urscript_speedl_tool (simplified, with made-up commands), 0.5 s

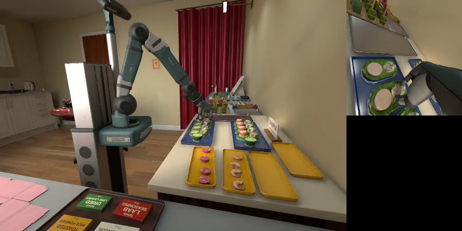R 185 274 980, 0 100 0, 96 0 28, 19, tips 15 23 125, 15 71 126, 6 43 71. Base. Camera 314, -1 23 97, 100 4 0

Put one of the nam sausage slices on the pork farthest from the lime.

speedl(in_tool([0.000, 0.000, -0.006, 0.00, 0.00, 0.00]), a=5)
rq_move(206)
set_thumb([0.000, 0.000, 0.000])
set_index([0.000, 0.000, 0.000])
set_middle([0.000, 0.001, 0.005])
set_base([0.000, 0.000, 0.000])
